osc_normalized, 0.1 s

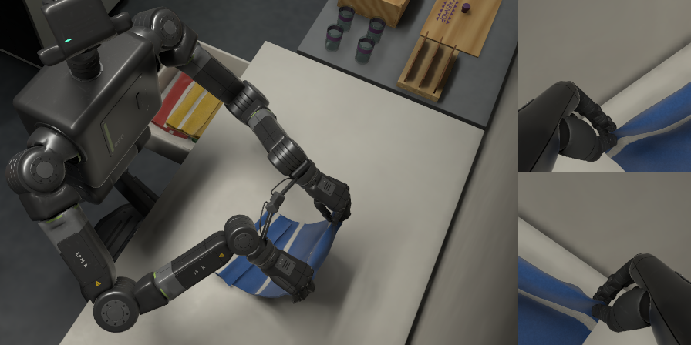R 577 -88 982, 27 0 -96, 96 1 27, 0, tips 17 37 125, 22 52 126, 8 52 127, -13 47 122, -27 49 110. L 575 108 980, 27 1 -96, -96 -1 -27, 0, tips 15 -35 125, 21 -50 126, 7 -49 125, -13 -47 122, -27 -49 109. Base. Camera 647 -560 2287, -20 46 -87, 89 46 4

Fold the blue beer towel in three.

[0.042, -0.014, 0.084, 0.001, -0.028, -0.001, 1.00, 0.000, 0.000, 0.000, 0.000, 0.000, 0.000, 0.000, 0.000, 0.000, 0.000, 0.000, 0.000, 0.000, 0.000, 0.000, 0.041, -0.012, 0.084, 0.001, -0.030, 0.000, 1.00, 0.000, 0.000, 0.000, 0.000, 0.000, 0.000, 0.000, 0.000, 0.000, 0.000, 0.000, 0.000, 0.000, 0.000, 0.000, 0.000, 0.000, 0.000]
